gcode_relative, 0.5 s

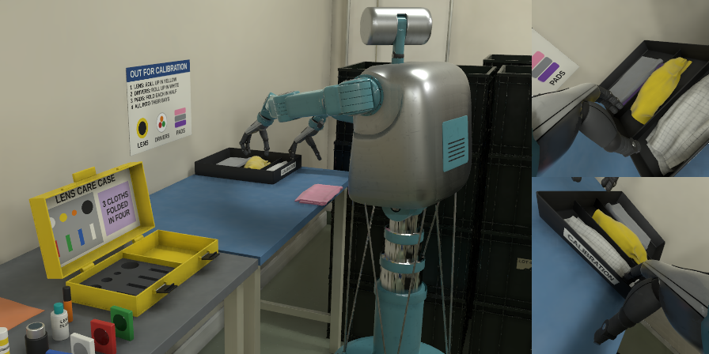R 592 -247 875, -16 -6 -98, 93 34 -18, 96, tips 16 -12 123, 21 98 126, 4 106 125. L 658 -16 934, -5 -8 -100, -99 -16 6, 69, tips 15 -5 125, 21 -89 126, 4 -89 125. Base. Camera -891 1751 1462, 63 -74 -26, -76 -65 1

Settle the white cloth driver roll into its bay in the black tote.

T1 G91 G1 X0.4 Y-0.1 Z-4.4 A0.0 B0.0 C0.0 S95.8
T2 G91 G1 X0.0 Y0.0 Z0.0 A0.0 B0.0 C0.0 S69.9
